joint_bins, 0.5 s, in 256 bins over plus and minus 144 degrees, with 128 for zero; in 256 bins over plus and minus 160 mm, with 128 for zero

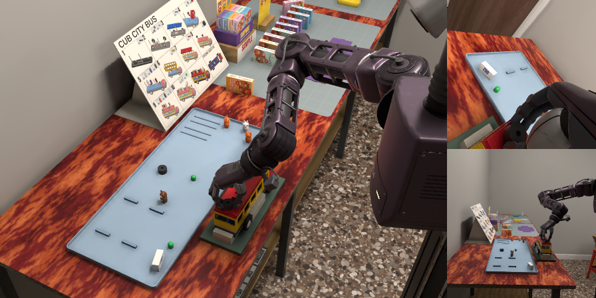R joints 67 53 -101 136 22 -80 92, 398 -125 122, 1 1 -100, 100 2 1, 20, tips 13 22 104, 20 55 105, 5 55 105, -8 36 47, -18 35 43. Torso joints 709. Base. Camera 332 675 987, 7 -75 -66, -100 -10 0

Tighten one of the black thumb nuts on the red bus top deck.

128 128 128 128 128 128 128 98 127 119 129 128 134 128 128 133 128 128 128 128 128 128 128 128 128 128 128
